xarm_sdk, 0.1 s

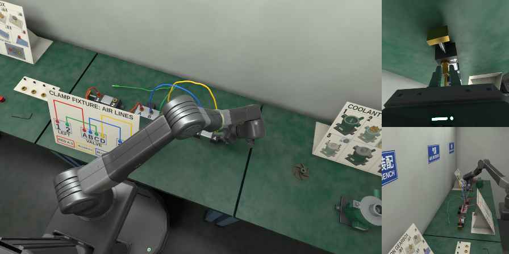R 525 -381 73, 11 60 -79, -98 18 0, 18. Base. Camera 36 -381 1088, 42 12 -90, 33 -94 3
arm.set_servo_cartesian([525.2, -381.0, 73.0, -180.0, 37.5, -100.4])
arm.set_gripper_position(143)
base.move(0.0, 0.0, 0.0)

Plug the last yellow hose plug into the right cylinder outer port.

arm.set_servo_cartesian([525.2, -380.7, 74.1, -180.0, 37.7, -100.4])
arm.set_gripper_position(248)
